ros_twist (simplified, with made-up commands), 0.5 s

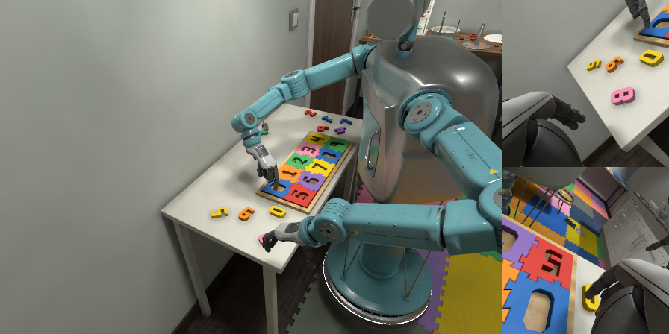R 477 41 66, 0 2 -100, -60 80 1, 51, tips 15 2 125, 15 93 126, 6 43 74. L 409 381 105, 0 1 -100, -88 48 0, 96, tips 15 12 123, 21 -106 124, 4 -106 125. Base. Camera 430 874 766, 10 -79 -61, -100 -7 -7

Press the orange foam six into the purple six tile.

right_twist: {linear: {x: 0.073, y: 0.106, z: 0.001}, angular: {x: 0.00, y: 0.02, z: -1.31}}
right_gripper: {position: 0.047}
right_thumb: {thumb_x: 0.000, thumb_y: 0.006, thumb_z: 0.000}
right_index: {index_x: 0.000, index_y: -0.005, index_z: 0.000}
right_middle: {middle_x: 0.000, middle_y: 0.000, middle_z: 0.001}
left_twist: {linear: {x: 0.000, y: 0.000, z: 0.000}, angular: {x: 0.00, y: 0.00, z: 0.00}}
left_gripper: {position: 0.096}
left_thumb: {thumb_x: 0.000, thumb_y: 0.000, thumb_z: 0.000}
left_index: {index_x: 0.000, index_y: 0.000, index_z: 0.000}
left_middle: {middle_x: 0.000, middle_y: 0.000, middle_z: 0.000}
cmd_vel: {linear: {x: 0.000, y: 0.000}, angular: {z: 0.000}}
